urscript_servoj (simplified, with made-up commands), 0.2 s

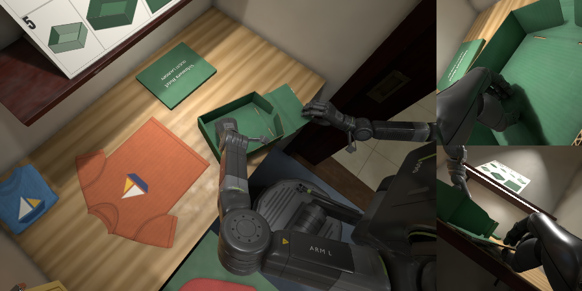R joints -26 36 -20 112 43 25 -22, 354 -183 33, 80 30 -52, 49 19 85, 9, tips 16 39 121, 20 59 123, 4 65 124, -12 63 121, -28 65 109. L joints 85 30 -117 84 73 -23 21, 529 79 17, 1 0 -100, -69 72 -1, 29, tips 14 -25 123, 21 -68 124, 4 -70 125, -13 -73 122, -28 -75 110. Torso joints 323. Base. Camera 368 413 857, 19 -31 -93, -76 -64 6
right: servoj([-0.4618, 0.6255, -0.3507, 1.9512, 0.7454, 0.4324, -0.3783])
right: rq_move(232)
right: set_thumb([0.016, 0.039, 0.121])
right: set_index([0.020, 0.059, 0.123])
right: set_middle([0.004, 0.065, 0.124])
right: set_ring([-0.012, 0.063, 0.121])
right: set_little([-0.028, 0.065, 0.109])
left: servoj([1.4867, 0.5207, -2.0430, 1.4614, 1.2732, -0.4077, 0.3679])
left: rq_move(177)
left: set_thumb([0.014, -0.025, 0.123])
left: set_index([0.021, -0.068, 0.124])
left: set_middle([0.004, -0.070, 0.125])
left: set_ring([-0.013, -0.073, 0.122])
left: set_little([-0.028, -0.075, 0.110])
set_torso([0.323])
set_base([0.000, 0.000, 0.0000])

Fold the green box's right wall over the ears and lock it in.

right: servoj([-0.4541, 0.6254, -0.3653, 1.9334, 0.7350, 0.4548, -0.3716])
right: rq_move(248)
right: set_thumb([0.016, 0.042, 0.120])
right: set_index([0.021, 0.057, 0.123])
right: set_middle([0.004, 0.063, 0.124])
right: set_little([-0.028, 0.063, 0.109])
left: servoj([1.4601, 0.5163, -2.0493, 1.4447, 1.2508, -0.3904, 0.3762])
left: rq_move(162)
left: set_thumb([0.015, -0.022, 0.124])
left: set_index([0.021, -0.072, 0.125])
left: set_middle([0.004, -0.073, 0.126])
left: set_ring([-0.013, -0.072, 0.122])
left: set_little([-0.027, -0.076, 0.110])
